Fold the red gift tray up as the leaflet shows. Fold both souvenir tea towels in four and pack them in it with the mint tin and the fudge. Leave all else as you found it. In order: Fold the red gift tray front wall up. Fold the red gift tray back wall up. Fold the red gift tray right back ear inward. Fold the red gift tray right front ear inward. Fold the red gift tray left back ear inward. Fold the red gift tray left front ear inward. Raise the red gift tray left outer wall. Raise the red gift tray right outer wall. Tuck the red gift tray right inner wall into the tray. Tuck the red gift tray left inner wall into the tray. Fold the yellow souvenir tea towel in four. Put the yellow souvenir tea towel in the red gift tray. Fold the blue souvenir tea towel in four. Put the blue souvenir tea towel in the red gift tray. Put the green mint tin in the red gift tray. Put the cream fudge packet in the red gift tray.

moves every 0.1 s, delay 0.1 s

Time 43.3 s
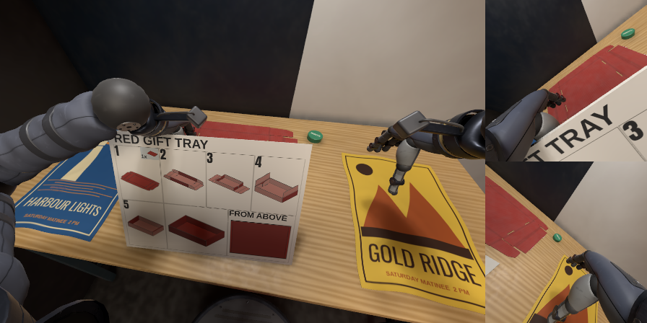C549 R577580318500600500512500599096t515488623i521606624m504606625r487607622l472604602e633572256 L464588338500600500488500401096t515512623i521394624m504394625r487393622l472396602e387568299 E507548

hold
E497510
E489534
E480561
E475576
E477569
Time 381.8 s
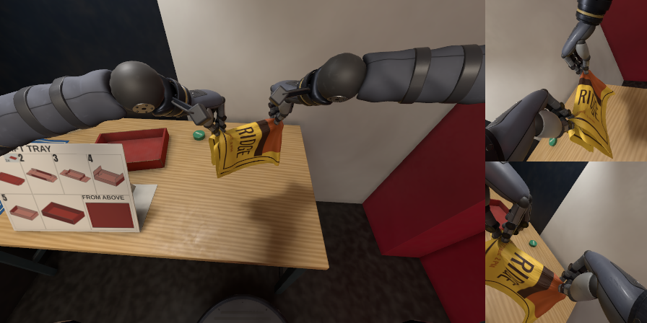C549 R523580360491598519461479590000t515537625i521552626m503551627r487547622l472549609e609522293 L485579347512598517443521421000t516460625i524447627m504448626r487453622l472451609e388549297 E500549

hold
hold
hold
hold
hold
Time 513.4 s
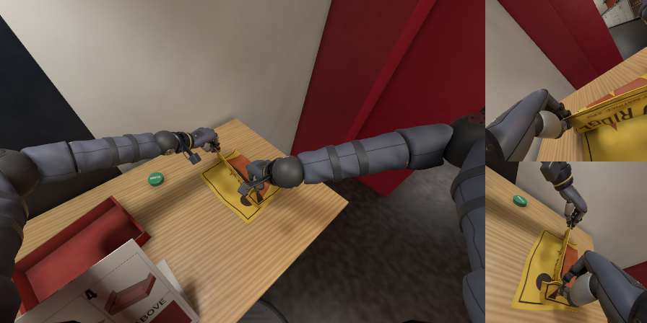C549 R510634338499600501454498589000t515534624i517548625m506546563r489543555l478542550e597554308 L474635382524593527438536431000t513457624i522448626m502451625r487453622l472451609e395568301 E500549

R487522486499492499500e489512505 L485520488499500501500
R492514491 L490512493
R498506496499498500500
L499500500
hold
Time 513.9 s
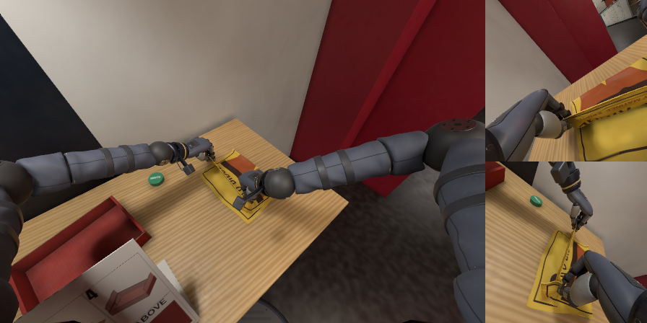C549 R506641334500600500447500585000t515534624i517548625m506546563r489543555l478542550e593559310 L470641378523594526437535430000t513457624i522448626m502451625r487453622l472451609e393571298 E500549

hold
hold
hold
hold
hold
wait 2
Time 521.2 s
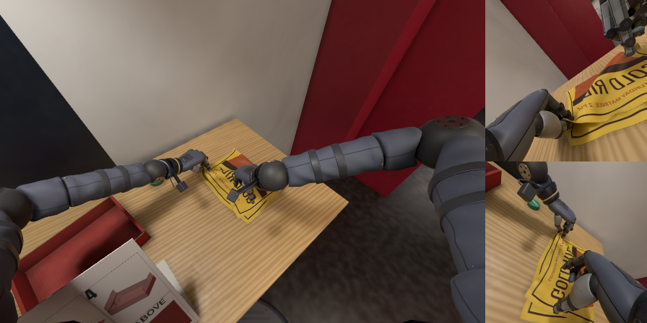C549 R502638338500600501447499585081t512495625i524597627m505583624r486572621l480553602e590559312 L464652374527591530439541432000t513457624i522448626m502451625r487453622l472451609e389582290 E500549

Rt502496499i499506498m500515500l495533496
Rm500510500r501510498l498514494
hold
Ri499500500
L502500499
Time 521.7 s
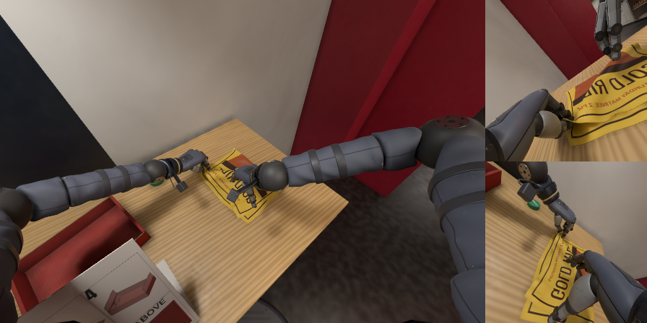C549 R502638338500600501447499585096t514487623i523606624m504606626r487606622l472603603e590559312 L464652374527591530439541432000t513457624i522448626m502451625r487453622l472451609e389582290 E500549

Rt501500500i499500500 L504501497
L507502494
L507503493
L507503494
L507502494
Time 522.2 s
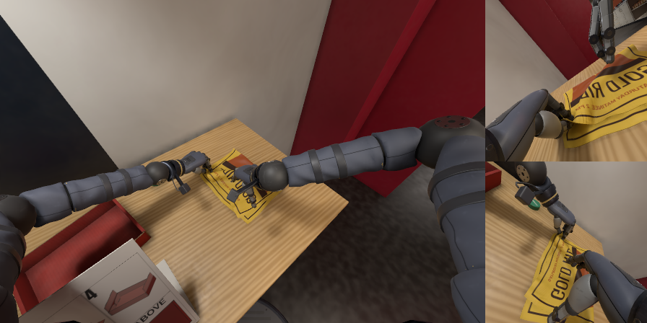C549 R502638338500600501447499585096t515488623i521606624m504607626r487607622l472604602e590558312 L466653372527591530439541432000t513457624i522448626m502451625r487453622l472451609e389586288 E500549

L507501495
L504501497
hold
hold
hold
R501508493497500498500 L498500502497500502500
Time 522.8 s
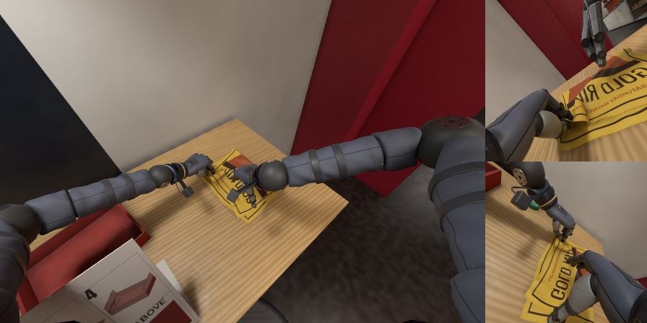C549 R502638338500600501447499585096t515487623i521606624m504607626r487607622l472604602e590558312 L469653370527591530439541432000t513457624i522448626m502451625r487453622l472451609e390589286 E500549

R502515487494500496500e493501503 L496500505494500505500
R502518484493500496500e492503503 L496500507493500506500
R502518484493500496500e492503503 L495500506493500506500
R503519483493499496500 L495500506493500507500
R503517485494499496500 L495500506493500506500
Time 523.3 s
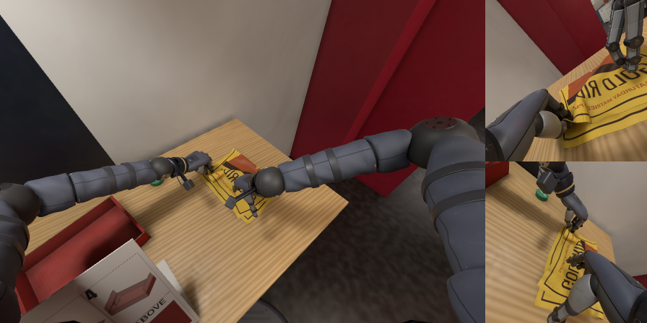C549 R503646332505599491447510584096t515487623i521606624m504607626r487607622l472604602e587560313 L467654371520596522436529429000t513457624i522448626m502451625r487453622l472451609e391580293 E500549

R501510491 L497499504496500504500
R500503497499501499500
hold
L499500499
hold
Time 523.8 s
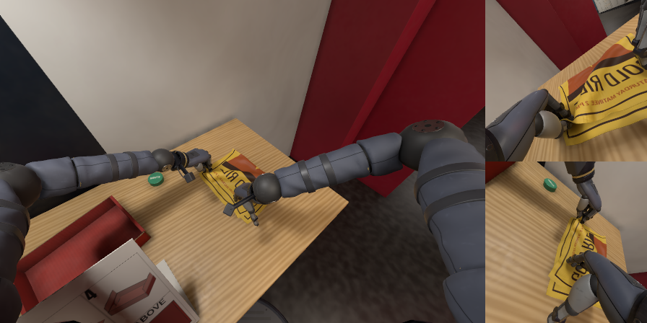C549 R504650327509599485448517584096t515487623i521606624m504607626r487607622l472604602e585562313 L465654373514598516434521427000t513457624i522448626m502451625r487453622l472451609e394573298 E500549

hold
hold
hold
hold
Le502493504
Le505486508
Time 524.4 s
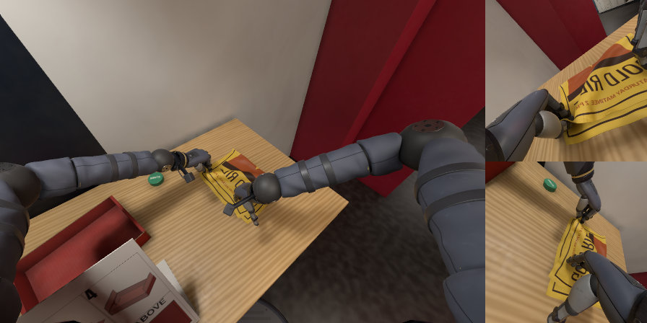C549 R504650327509599485448517584096t515487623i521606624m504607626r487607622l472604602e585562313 L465654373514598516434521427000t513457624i522448626m502451625r487453622l472451609e394572299 E500549

Le506482509
L500500500e506484509
Le505488507
Le504491505
Le504492504
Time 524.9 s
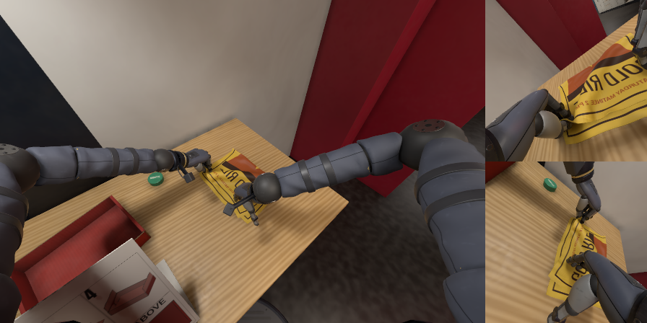C549 R504650327509599485448517584096t515487623i521606624m504607626r487607622l472604602e585562313 L465654373514598516434521427000t513457624i522448626m502451625r487453622l472451609e396566302 E500549

hold
Le503494503
hold
Le503496503
hold
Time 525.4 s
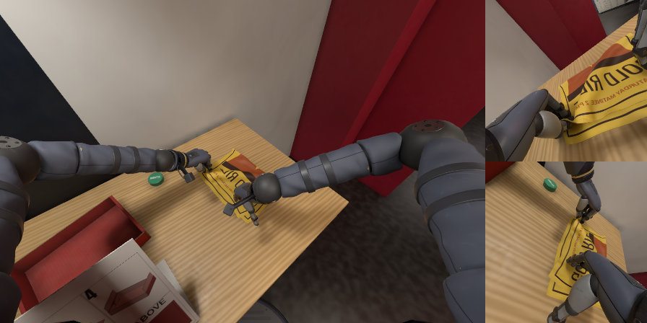C549 R504650327509599485448517584096t515487623i521606624m504607626r487607622l472604602e585562313 L465654373514598516434521427000t513457624i522448626m502451625r487453622l472451609e398563304 E500549

hold
hold
R500503500 L500503500
R500506500 L500505499
R500507499 L500506499
R500506499 L500505500
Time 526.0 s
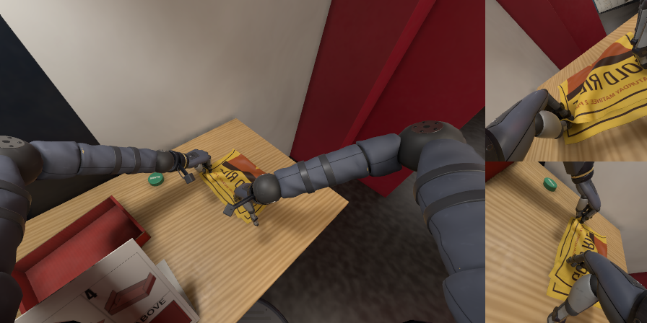C549 R504651327509599486448517584096t515487623i521606624m504607626r487607622l472604602e585563313 L465655373514598516434521427000t513457624i522448626m502451625r487453622l472451609e399563304 E500549

R500504500 L500504500
hold
hold
hold
hold
R501501499
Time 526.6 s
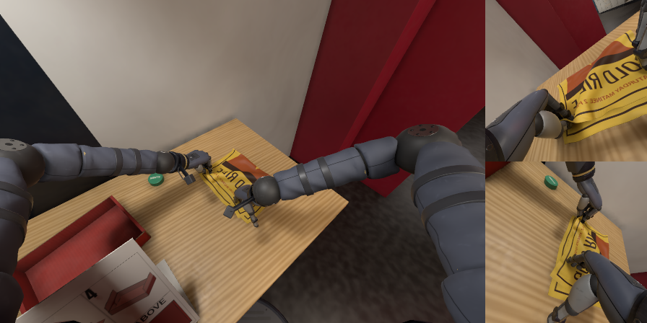C549 R504653327509599486448517584096t515487623i521606624m504607626r487607622l472604602e585564313 L465656373514598516434521428000t513457624i522448626m502451625r487453622l472451609e399564304 E500549

R502501499
R503501497
R504501495
R505501494
R505500494
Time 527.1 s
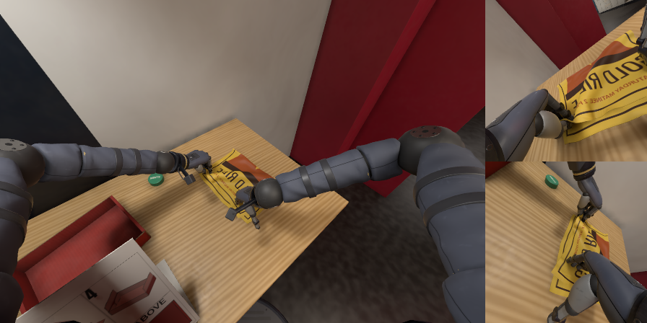C549 R505654326509599486448517584096t515487623i521606624m504607626r487607622l472604602e586564313 L465656373514598516434521428000t513457624i522448626m502451625r487453622l472451609e399564304 E500549

R505500494
R505500494
R505500494
R504500494
R504500495
